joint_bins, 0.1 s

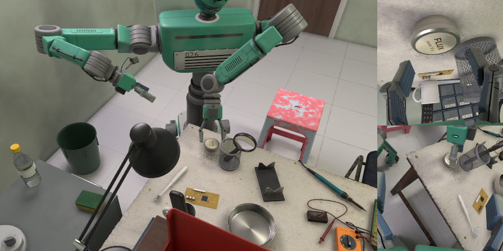R joints 150 81 43 130 -40 -54 103, 358 -257 950, 10 79 -60, 90 18 39, 116. L joints 127 -6 54 115 68 56 -56, 458 -33 790, 63 -6 -78, 11 99 1, 72. Torso joints 143. Camera 1299 -233 1710, -71 9 -70, 11 99 1

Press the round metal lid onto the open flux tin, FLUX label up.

128 128 128 128 128 128 128 255 127 128 127 129 126 128 130 71 128
